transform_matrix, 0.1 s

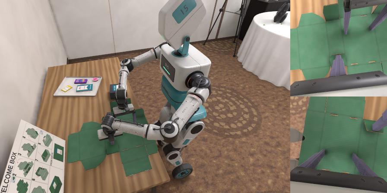R 448 62 17, 0 19 -98, 100 -1 0, 115. L 562 183 53, 1 -25 -97, -100 0 -1, 0. Base. Camera 559 839 953, -23 -73 -65, -95 31 0
right matrix: 0.006 1.000 0.001 0.448 0.981 -0.006 0.193 0.062 0.193 0.000 -0.981 0.017; gripper: 0.115
left matrix: -0.004 -1.000 0.007 0.562 -0.967 0.002 -0.253 0.183 0.253 -0.008 -0.967 0.053; gripper: 0.000
base: 0.000 0.000 0.000

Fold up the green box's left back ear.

right matrix: 0.003 1.000 -0.004 0.448 0.978 -0.002 0.208 0.065 0.208 -0.004 -0.978 0.002
left matrix: -0.005 -1.000 0.006 0.563 -0.963 0.003 -0.270 0.172 0.270 -0.007 -0.963 0.031
